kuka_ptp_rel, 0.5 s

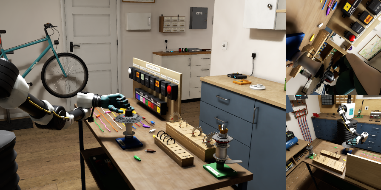R joints 48 2 36 -85 -86 10, 556 -425 163, -58 -81 -8, 82 -58 -1, 32, tips 15 14 124, 15 79 125, 7 44 73, -10 41 65, -22 39 59. Torso joints 378. Base. Camera -719 -766 581, 95 20 -25, 20 -98 1

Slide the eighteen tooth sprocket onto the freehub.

PTP_REL {A1 2.70, A2 -0.95, A3 5.87, A4 -0.20, A5 -1.35, A6 -8.49}
GRIP(12.3)
SET_thumb({thumb_x 0.0, thumb_y 6.6, thumb_z -0.3})
SET_index({index_x 0.0, index_y -8.8, index_z -0.4})
SET_ring({ring_x 0.0, ring_y 0.1, ring_z -1.2})
